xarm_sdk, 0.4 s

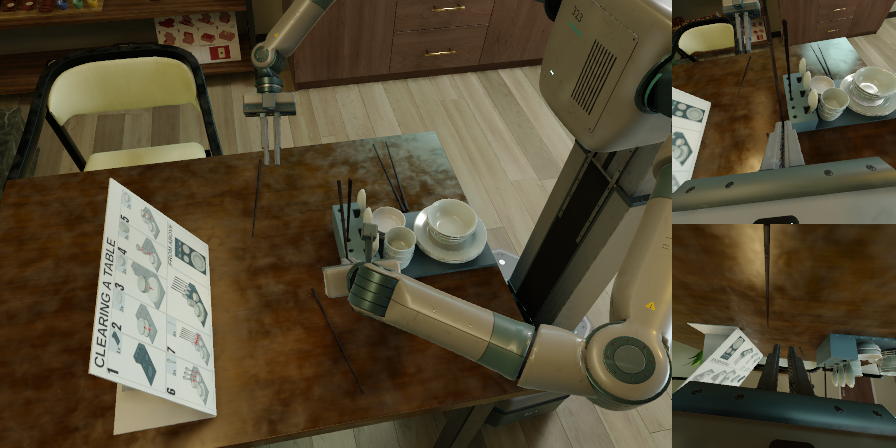R 699 -254 116, 16 79 -59, -98 20 1, 14. L 612 132 170, -6 -70 -72, -100 8 0, 4. Base. Camera 809 712 1039, -18 -61 -77, -97 26 2
right.set_servo_cartesian([699.1, -253.6, 115.8, 179.2, 53.7, -102.2])
right.set_gripper_position(95)
left.set_servo_cartesian([612.0, 132.1, 169.7, 179.9, -44.3, -94.5])
left.set_gripper_position(24)
base.move(0.0, 0.0, 0.0)

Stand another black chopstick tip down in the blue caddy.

right.set_servo_cartesian([734.3, -307.8, 60.5, 180.5, 45.6, -103.5])
left.set_servo_cartesian([595.2, 89.2, 190.4, 180.3, -65.1, -94.6])
left.set_gripper_position(1)
base.move(0.1, 0.1, 0.0)
